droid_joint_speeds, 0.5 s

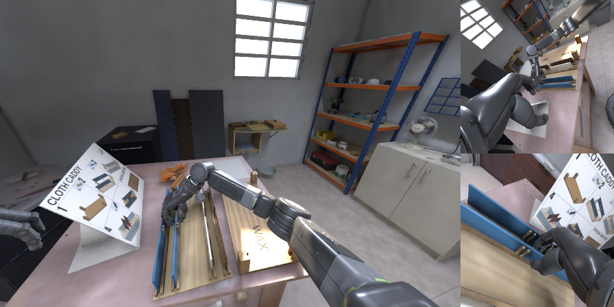R joints 69 19 -57 71 85 -73 -40, 548 -11 55, 1 4 -100, 14 99 5, 16, tips 15 31 124, 24 62 126, 6 62 125, -10 40 66, -22 39 60. L joints 57 65 -15 118 109 -86 -11, 369 243 274, 10 -19 -98, -46 86 -21, 54, tips 15 -12 124, 24 -81 125, 6 -81 125, -10 -40 66, -21 -39 60. Torso joints 298. Base. Head -23 24. Camera 96 -34 540, 82 -35 -44, -39 -92 2

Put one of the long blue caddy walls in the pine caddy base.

[0.00, 0.00, 0.00, 0.00, 0.00, 0.00, 0.00, 0.94, -0.001, 0.011, 0.001, 0.001, -0.010, 0.001, 0.000, -0.011, 0.001, 0.000, 0.000, 0.000, 0.000, 0.000, 0.000, 0.00, 0.00, 0.00, 0.00, 0.00, 0.00, 0.00, 0.43, 0.000, 0.000, 0.000, 0.000, 0.000, 0.000, 0.000, 0.000, 0.000, 0.000, 0.000, 0.000, 0.000, 0.000, 0.000, 0.000, 0.000, 0.000, 0.000, 0.00, 0.00]
